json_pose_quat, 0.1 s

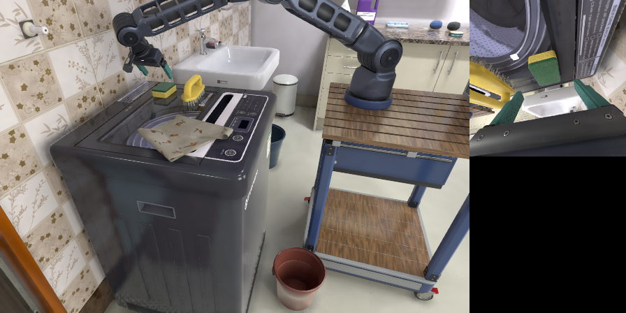R 959 300 1013, -1 -57 -82, 100 -3 0, 100. Camera 322 1285 1391, 26 -78 -56, -95 -31 -1
{"arm": {"position": [0.959, 0.300, 1.013], "rotation": [0.209, 0.685, 0.665, -0.212], "gripper": 0.100}}

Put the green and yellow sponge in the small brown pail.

{"arm": {"position": [0.961, 0.300, 0.995], "rotation": [0.211, 0.682, 0.667, -0.212]}}
